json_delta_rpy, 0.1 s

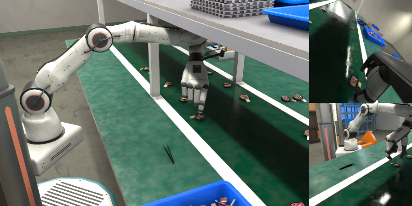R 351 -611 799, -3 -1 -100, -95 -31 3, 38, tips 20 26 167, 22 107 168, 9 63 102, -14 58 90, -31 57 80. Camera -763 -921 1363, 82 38 -43, 41 -91 -3

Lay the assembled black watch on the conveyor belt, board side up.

{"arm": {"thumb": {"thumb_x": 1.0, "thumb_y": 0.0, "thumb_z": -0.7}, "ring": {"ring_x": 0.0, "ring_y": 0.1, "ring_z": 1.0}}}
